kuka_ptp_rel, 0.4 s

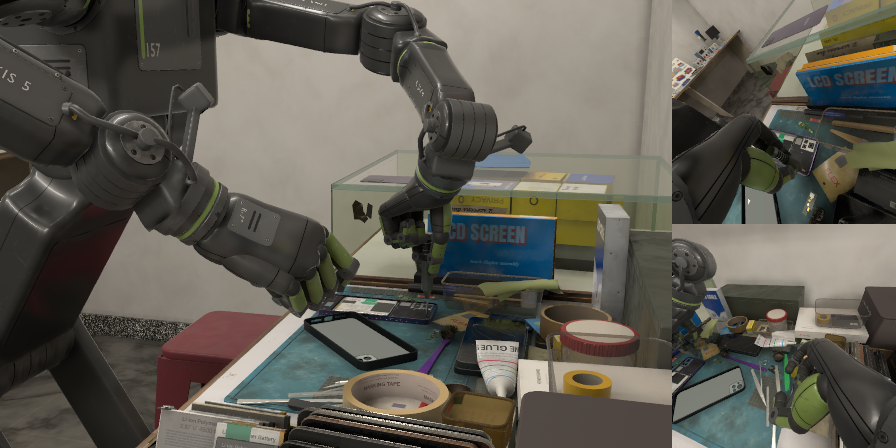R joints 105 86 -145 124 31 -6 92, 370 -243 135, 0 65 -76, 100 0 0, 16, tips 17 25 107, 17 69 108, 6 44 74, -10 40 66, -21 39 59. L joints 79 -1 -109 61 -81 107 21, 430 57 85, 3 9 -100, 72 -69 -4, 1, tips 17 -34 124, 16 -56 126, 6 -45 62, -10 -44 55, -20 -38 54. Torso joints 450. Base. Camera 609 -901 349, -29 93 -21, 95 30 -1

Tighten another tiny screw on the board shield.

R: PTP_REL {A1 0.48, A2 0.02, A3 -0.40, A4 0.07, A5 0.30, A6 -0.07, A7 -0.25}
R: GRIP(16.3)
L: PTP_REL {A1 2.42, A2 -0.07, A3 -3.74, A4 8.64, A5 -6.80, A6 -1.57, A7 -10.29}
L: GRIP(0.0)
